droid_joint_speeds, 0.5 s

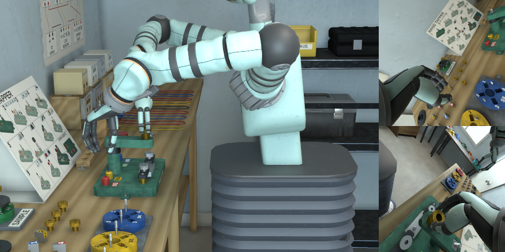R joints 105 40 -83 112 115 -60 19, 361 59 161, 1 -15 -99, -1 99 -15, 26, tips 13 18 104, 21 56 106, 5 57 105. L joints 60 124 -62 114 137 -48 -6, 403 454 218, 0 0 -100, -94 34 0, 19, tips 13 -24 105, 20 -55 105, 5 -55 105. Torso joints 254. Base. Camera 127 1760 617, 6 -96 -26, -100 -6 -1

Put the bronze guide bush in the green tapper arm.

[-0.12, 0.08, 0.05, 0.08, -0.14, 0.15, -0.05, 0.86, 0.000, 0.000, 0.000, 0.000, 0.000, 0.000, 0.000, 0.000, 0.000, 0.00, 0.00, 0.00, 0.00, 0.00, 0.00, 0.00, 0.76, 0.000, 0.000, 0.000, 0.000, 0.000, 0.000, 0.000, 0.000, 0.000, 0.000, 0.000, 0.000, 0.000]
